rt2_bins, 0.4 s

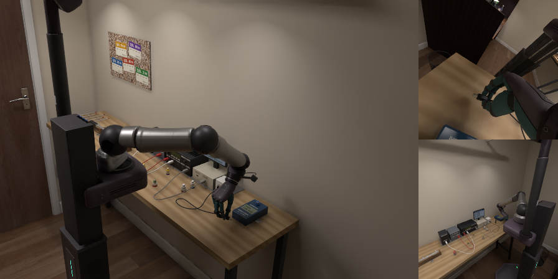R 411 -257 62, -2 -11 -99, -100 0 2, 7, tips 15 36 124, 24 58 126, 7 58 125, -10 40 60, -21 40 55. Base. Camera -537 -1163 969, 62 67 -40, 74 -67 4

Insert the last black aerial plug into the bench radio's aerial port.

0 110 169 142 125 128 219 255 128 128 128 128 128 128 128 128 128 128 128 127 127 128 126 128 128 128
